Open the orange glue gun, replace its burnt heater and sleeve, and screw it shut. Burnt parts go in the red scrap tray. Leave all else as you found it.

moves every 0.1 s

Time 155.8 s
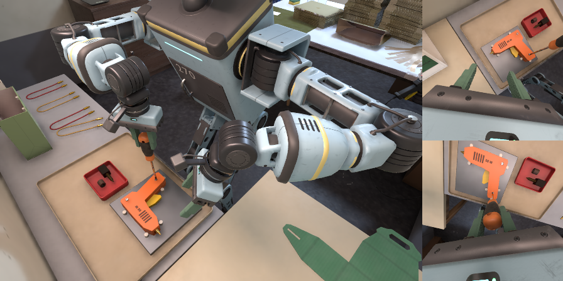C546 R457626368500600500403500524032e403578423 L485629327450586499499500600068e590583332

R500504500500523500500
R500502500501544500500e499496501
R499502500501555499500
R500502500501558499500
R500502501500558500500
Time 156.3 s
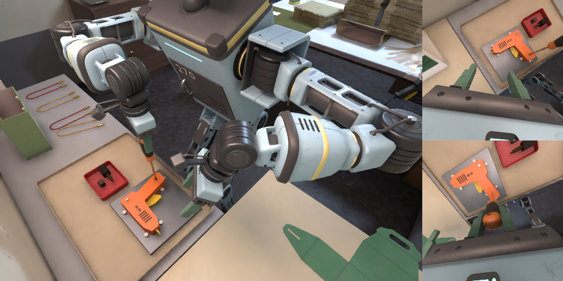C546 R457626368500600500454500589032e403577423 L485629327450586499499500600068e590584332

R500502501500558500500
R500502500501558499500
R500502500501557499500
R500502501501558500500
R500502501501558500500
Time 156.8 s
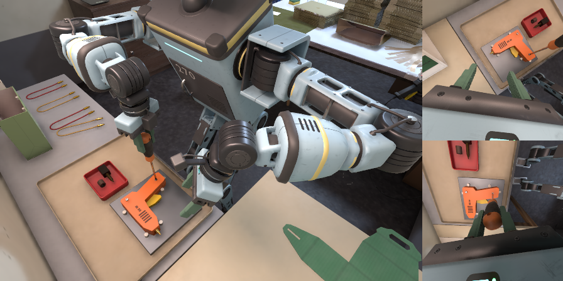C546 R457626368500600500555500583032e403575424 L485629327450586499499500600068e590584332

R500502501501558500500
R500502501501558500500
R501502500501558500500
R501502500501559500500
R501502500501560500500e501492501
